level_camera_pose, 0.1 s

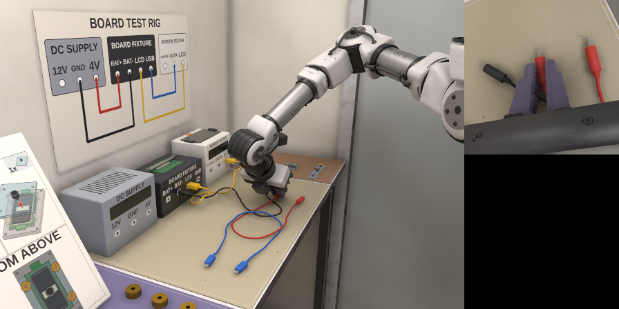R 116 410 927, 38 71 59, 84 0 -55, 11. Base. Camera 430, 0 32 95, 100 0 0
R529602482538571559584500445011 B500500500

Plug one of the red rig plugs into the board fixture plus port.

R526595480532571562589500454000
